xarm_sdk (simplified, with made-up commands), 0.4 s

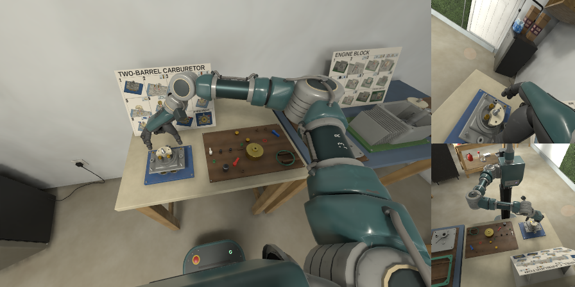R 471 109 149, -12 1 -99, 3 100 1, 90, tips 15 -5 125, 24 98 126, 6 102 125, -10 40 66, -21 39 60. Base. Head -10 52. Camera 129 -14 554, 60 -11 -79, -17 -98 0
arm.set_servo_cartesian([470.5, 109.5, 148.9, 179.4, -6.9, 178.5])
arm.set_gripper_position(801)
arm.move_thumb(14.6, -5.2, 124.7)
arm.move_index(23.9, 98.4, 125.7)
arm.move_middle(6.1, 102.1, 125.2)
arm.move_ring(-10.0, 40.1, 65.7)
arm.move_little(-21.1, 38.8, 59.7)
base.move(0.0, 0.0, 0.0)
head.move(-10.0, 52.0)

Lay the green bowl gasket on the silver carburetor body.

arm.set_servo_cartesian([460.4, 12.5, 135.6, 179.3, -3.7, 164.3])
arm.set_gripper_position(744)
arm.move_thumb(15.6, -3.9, 124.8)
arm.move_index(23.9, 97.1, 125.5)
arm.move_middle(6.1, 99.0, 125.2)
arm.move_ring(-10.0, 40.1, 66.7)
arm.move_little(-21.1, 39.8, 59.7)
base.move(0.0, -0.1, 0.0)
